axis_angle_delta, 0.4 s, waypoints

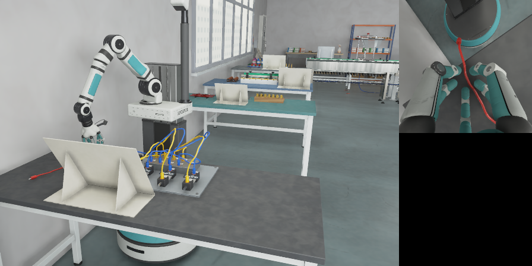R 422 -155 858, -31 -1 -95, 94 13 -31, 39, tips 0 -27 147, 25 -8 146, 16 22 146, -17 23 146, -25 -8 147. Base. Camera 1843 1186 1499, -87 -41 -29, -43 90 1

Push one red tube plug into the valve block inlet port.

position: -6.6 -1.3 0.3; rotation: 0.92 -0.16 -0.35 21.1; gripper: 4.2; thumb: 0.0 -0.1 0.0; index: 0.2 -0.1 0.0; middle: 0.1 0.1 0.0; ring: 0.1 0.0 0.0; little: -0.2 0.0 0.0
base: 0.0 0.0 0.0
